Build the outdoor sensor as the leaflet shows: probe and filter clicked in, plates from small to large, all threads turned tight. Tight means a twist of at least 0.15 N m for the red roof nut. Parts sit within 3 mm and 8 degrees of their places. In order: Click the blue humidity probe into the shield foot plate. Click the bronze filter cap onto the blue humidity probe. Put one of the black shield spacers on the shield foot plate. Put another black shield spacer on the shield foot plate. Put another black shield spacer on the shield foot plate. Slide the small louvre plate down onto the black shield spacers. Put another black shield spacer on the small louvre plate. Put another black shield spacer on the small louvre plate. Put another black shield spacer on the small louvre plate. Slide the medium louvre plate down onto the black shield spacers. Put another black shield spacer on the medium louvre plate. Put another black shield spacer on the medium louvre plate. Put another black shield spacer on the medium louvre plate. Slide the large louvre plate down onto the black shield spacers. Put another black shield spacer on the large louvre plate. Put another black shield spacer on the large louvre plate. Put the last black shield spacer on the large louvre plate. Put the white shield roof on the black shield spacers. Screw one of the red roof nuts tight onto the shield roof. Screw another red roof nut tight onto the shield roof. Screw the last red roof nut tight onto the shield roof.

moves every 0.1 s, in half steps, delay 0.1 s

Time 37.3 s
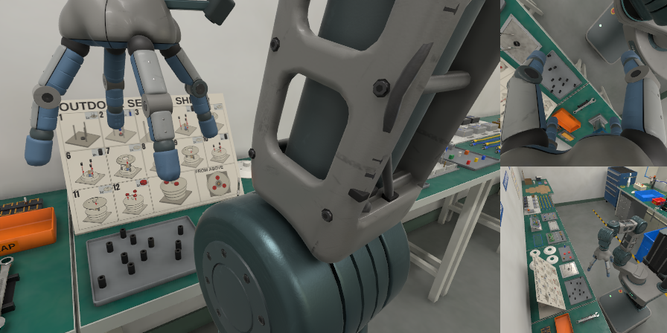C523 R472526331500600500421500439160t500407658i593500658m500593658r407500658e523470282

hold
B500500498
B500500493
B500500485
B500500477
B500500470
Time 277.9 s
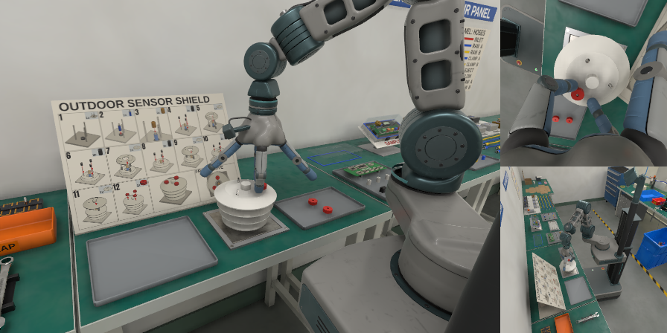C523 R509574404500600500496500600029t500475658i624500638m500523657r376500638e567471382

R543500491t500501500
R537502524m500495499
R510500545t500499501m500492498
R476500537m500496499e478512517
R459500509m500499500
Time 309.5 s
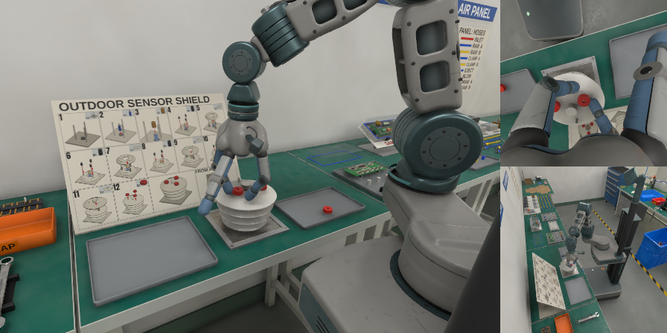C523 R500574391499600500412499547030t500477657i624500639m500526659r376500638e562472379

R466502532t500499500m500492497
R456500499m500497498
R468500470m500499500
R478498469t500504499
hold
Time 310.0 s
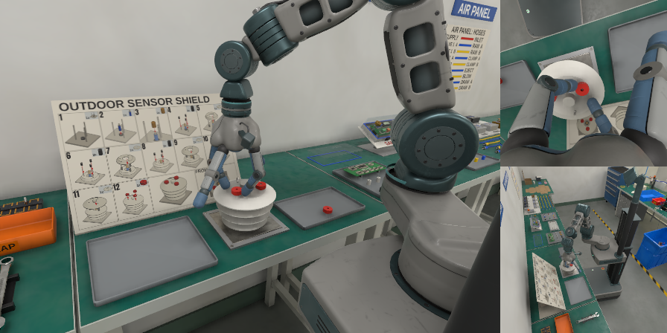C523 R496573396501600500412501548031t500472659i624500639m500522657r376500638e557473381

Rt500508498
R499500503t500508498
R502500499t500509497
R520500490t500509497
R541500483t500509497
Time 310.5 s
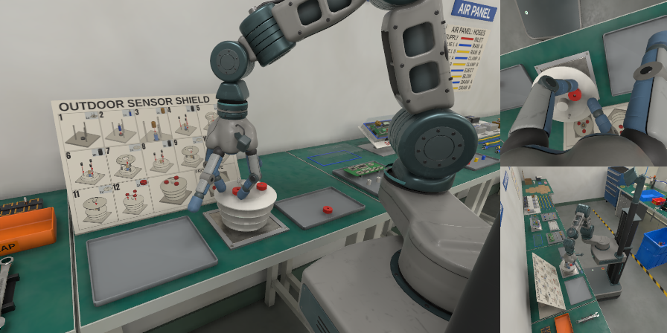C523 R495574393500600500412500547030t500474659i624500639m500523658r376500638e556473380

R545498503t500504498
R530500530t500498501
R498502542t500495501
R466500533m500492497
R456500499m500497498e464514505
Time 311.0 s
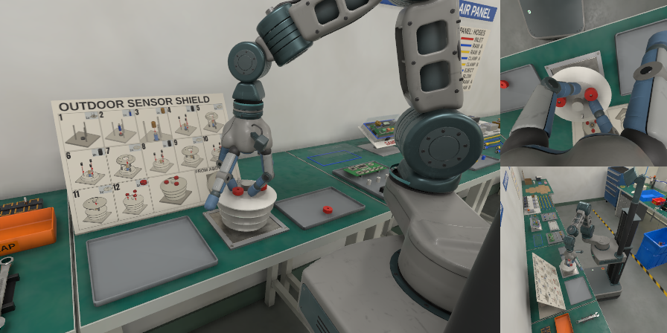C523 R501574397499600500412500547027t500479657i624500639m500526659r376500638e562472381

R471502467m500499499e481510493
R503500457m500501500
R532502467t500505499
R542500502
R530498530t500501500
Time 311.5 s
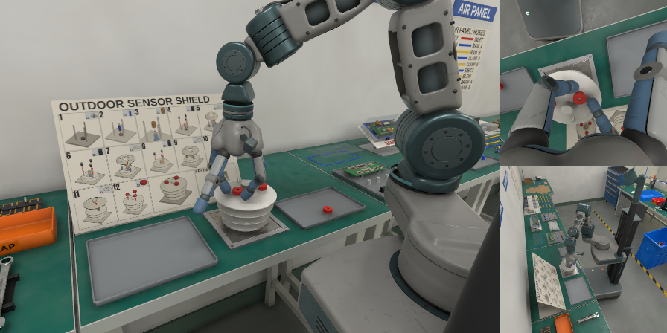C523 R499574392500600500412500547027t500476657i624500639m500523657r376500638e561473380

R496502541t500499500m500495498
R466500532m500492498
R456500499m500497499
R472500469m500499500
R503498457t500504499
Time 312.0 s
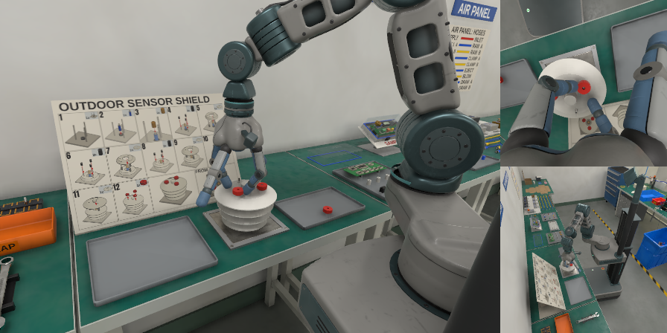C523 R497574398501600500412501548030t500473658i624500639m500523657r376500638e558474382

R531500465
R544500501t500504499
R531500532t500501500
R497502543
R466502532t500499500m500493497
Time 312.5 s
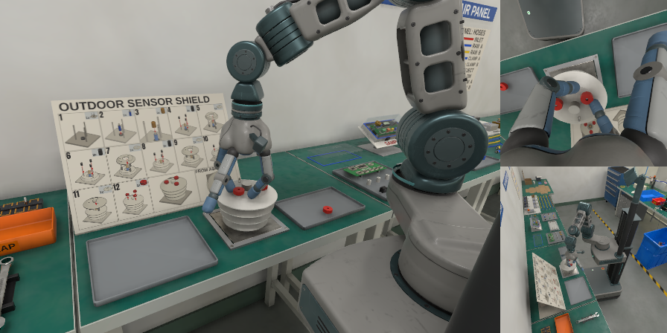C523 R502573394499600500412499547032t500478657i624500639m500529659r376500638e563472380

R455500497m500497499
R472500469m500499500
R502500458t500504499
R532502467t500506498
R544500501t500503499
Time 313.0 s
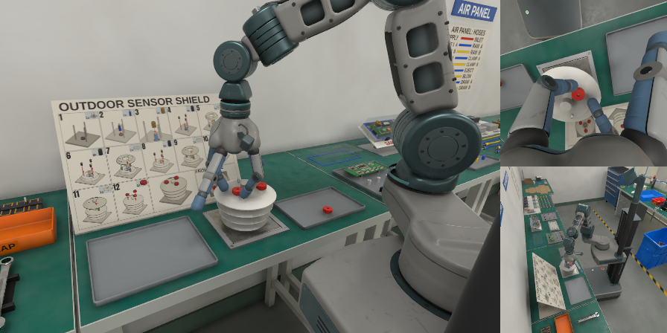C523 R496574393500600500412500547029t500475658i624500639m500523657r376500638e558473380

R531498532t500501500
R497502543t500499501
R466502532m500493497
R455500497
R472500469m500499500
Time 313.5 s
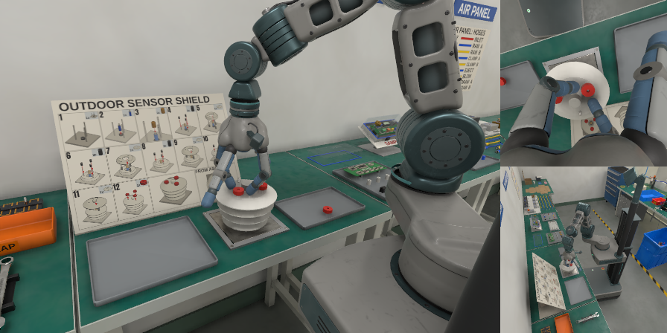C523 R499574398500600500412500547028t500477658i624500639m500524658r376500638e559473382

R502500458t500504498
R532502467t500506498
R544500501
R530498530t500501500
R497502543t500499500m500495498
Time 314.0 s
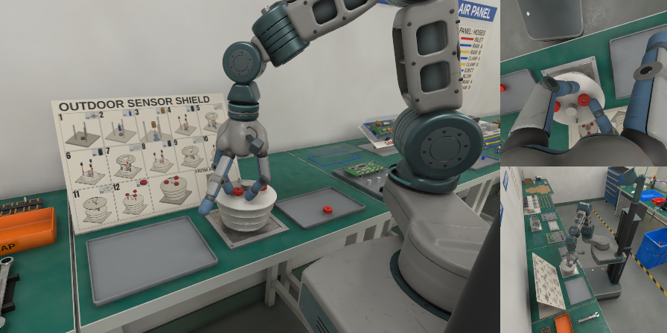C523 R501573392499600500412499547031t500478657i624500639m500528659r376500638e562472379

R466500532m500493497
R456500499
R471500467m500499499
R503500457t500504499
R532502467t500505499
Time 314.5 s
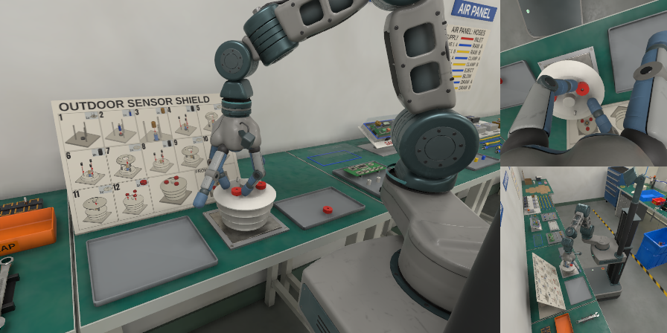C523 R496573395501600500412501548031t500473658i624500639m500522657r376500638e557473381

R544500501
R531498532t500501500m500500501
R497502543m500495499
R466502532t500499500m500493498
R455500497m500497499
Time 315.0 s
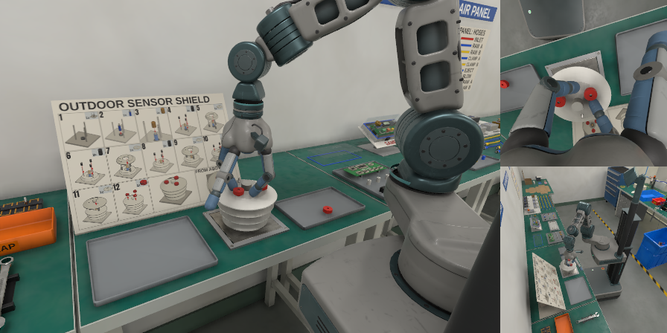C523 R501574397500600500412500547029t500477657i624500639m500526658r376500638e562472381

R472500469
R503500457t500504499
R532500467t500506498
R544498501
R530498530t500501500m500501500
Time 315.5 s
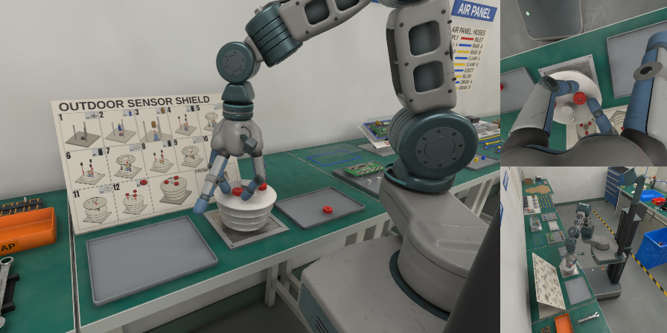C523 R499574392500600500412500547027t500477658i624500639m500523658r376500638e560472379

R497502543t500499500m500495498
R466502532m500493497e469520516
R456500499m500496499e468518506
R473500468m500499500e479502492
R502500458t500504499e506492486
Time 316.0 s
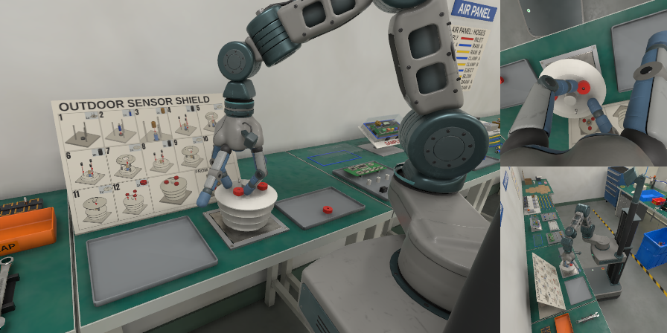C523 R497574398501600500412501548031t500473658i624500639m500523657r376500638e558474382

R529500464t500506498
R536498481t500504499
Rt500501500
hold
Rt500499501m500494498
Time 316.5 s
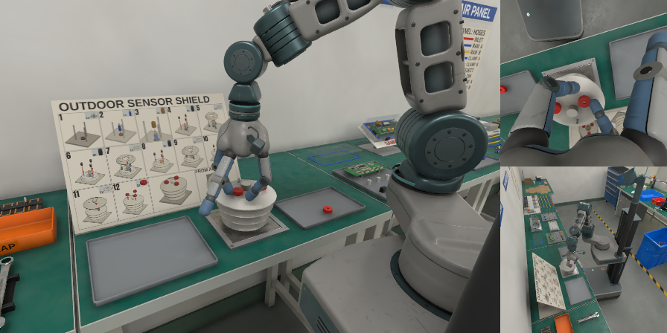C523 R500573390499600500412499547032t500478657i624500639m500529659r376500638e562472379

Rm500493497
R504502505m500492497
R513502521m500491497
R519500540m500491497
R497500545m500491497
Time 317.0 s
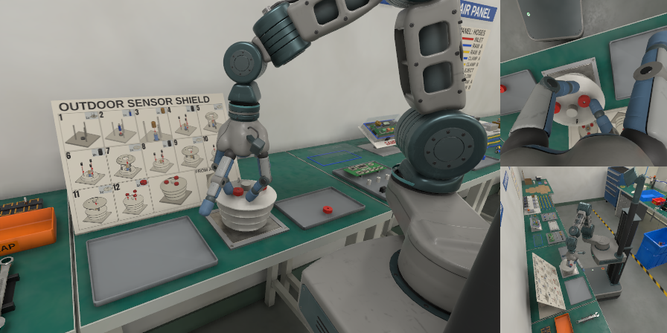C523 R500574391499600500412499547031t500477658i624500639m500527659r376500638e562472379

R468500531m500489496
R455500497m500496498
R472500469m500503501
R503500457t500504498
R532502467m500504502
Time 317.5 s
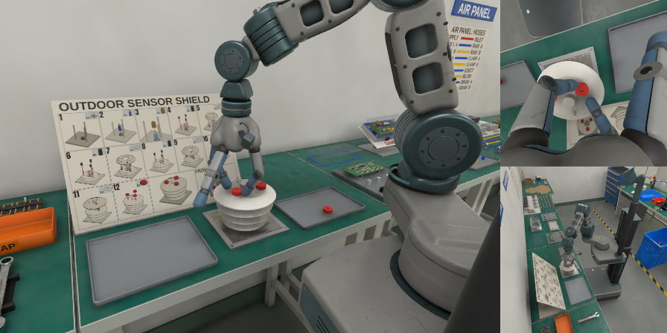C523 R496573395501600500412501548028t500472659i624500639m500519656r376500638e557474381

R542500502
R531498532
R497502543
R466502533m500493497
R456500499
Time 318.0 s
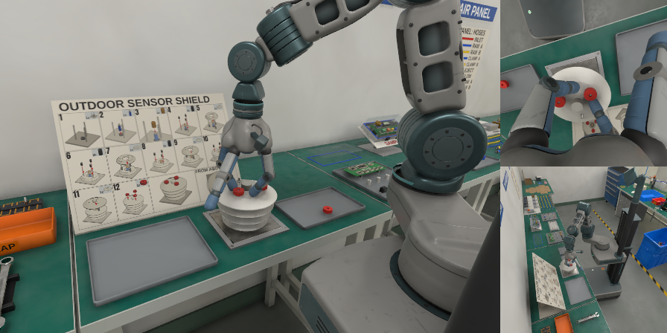C523 R501574397500600500412500547029t500477657i624500639m500526659r376500638e562473381

R471500467m500499499
R502500458
R530500468t500505499m500501501
R544500501
R530500530
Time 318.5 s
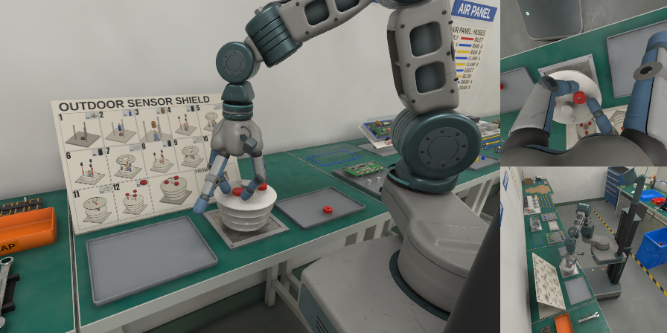C523 R499574392500600500412500547027t500477657i624500639m500523657r376500638e560473380

R498502540t500499500m500495498
R466500532t500499500m500493497
R456500499m500497499
R472500469m500499500
R503500457t500503499
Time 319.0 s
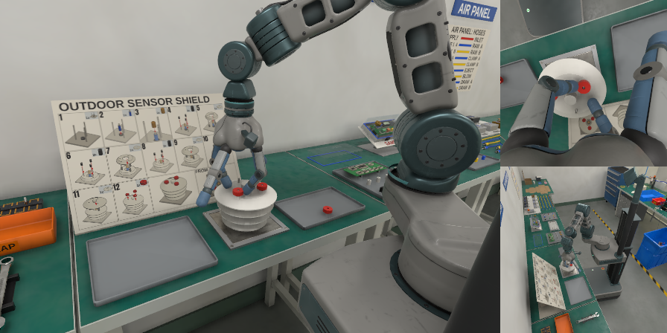C523 R497574398501600500412501548030t500474658i624500639m500523657r376500638e558474382

R531502465t500504499
R544500499
R530498530t500501500
R497502543t500499500m500495498
R466502533m500493497
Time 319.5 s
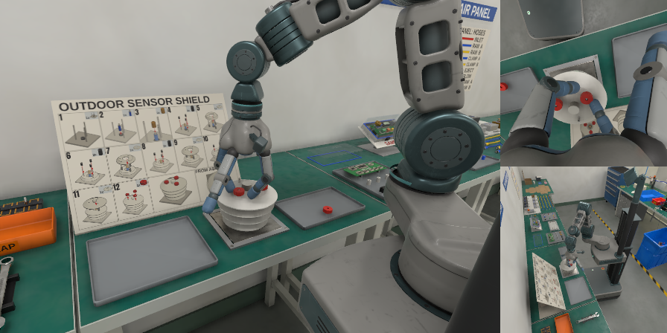C523 R502573394499600500412499547032t500478657i624500639m500529660r376500638e563472380

R455502497m500497499
R471500467m500499500
R503498457t500505499
R532500467
R544500501
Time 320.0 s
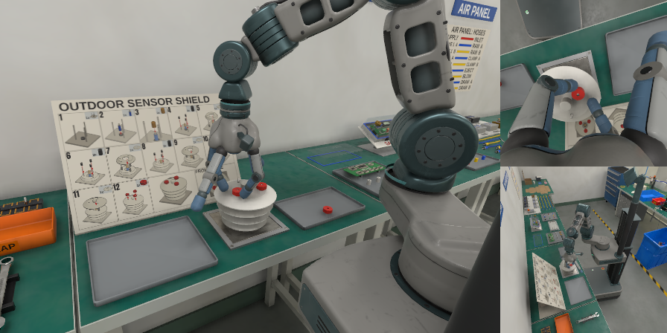C523 R496574393500600500412500547029t500475658i624500639m500523657r376500638e558473380

R531500532
R496502541m500495498
R466500532t500499500m500492497
R456500499m500497499
R472500469m500499500
